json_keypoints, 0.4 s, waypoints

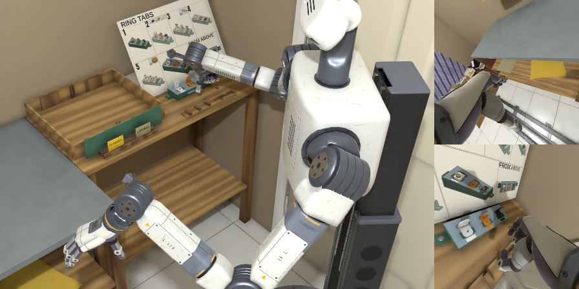R 318 -697 829, 1 0 -100, -43 -90 0, 22, tips 17 21 106, 17 73 108, 6 43 74, -10 40 66, -21 39 59. L 602 167 911, 0 0 -100, -100 0 0, 96, tips 15 12 123, 21 -106 124, 4 -106 125, -13 -107 122, -28 -104 102. Camera 375 1083 1978, -5 -78 -62, -100 5 2
{"right": {"points": [317.5, -696.2, 948.9, 327.6, -677.4, 828.9, 309.4, -715.7, 828.9], "thumb": [16.7, 20.8, 106.2], "index": [17.0, 72.9, 107.9], "middle": [6.4, 43.5, 74.2], "ring": [-9.6, 40.1, 65.8], "little": [-21.2, 39.0, 59.2]}, "left": {"points": [602.2, 166.8, 1031.3, 544.3, 166.9, 911.3, 660.3, 167.0, 911.3], "thumb": [15.0, 12.0, 123.1], "index": [21.1, -105.6, 124.2], "middle": [4.0, -106.2, 125.3], "ring": [-12.6, -106.9, 121.5], "little": [-28.2, -104.4, 102.2]}}

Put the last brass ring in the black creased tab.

{"right": {"points": [309.0, -691.2, 900.5, 324.0, -675.4, 780.5, 294.7, -706.9, 780.4], "thumb": [16.1, 21.1, 106.2], "index": [17.0, 73.0, 107.9], "middle": [6.4, 43.5, 73.8], "little": [-21.5, 39.7, 58.8]}, "left": {"points": [602.3, 166.8, 1031.1, 544.3, 166.7, 911.2, 660.3, 166.9, 911.1]}}
